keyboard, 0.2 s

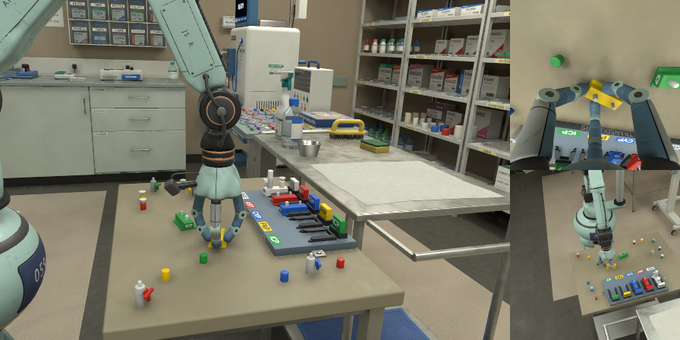R -60 355 746, 0 100 1, 0 -1 100, 24, tips 0 -20 146, 18 10 147, -17 10 147. Base. Camera 374, 1 28 96, 100 -4 0

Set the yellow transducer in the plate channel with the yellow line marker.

> x17 thumb 0 4 -2 index -5 -2 -2 middle 5 -3 -3
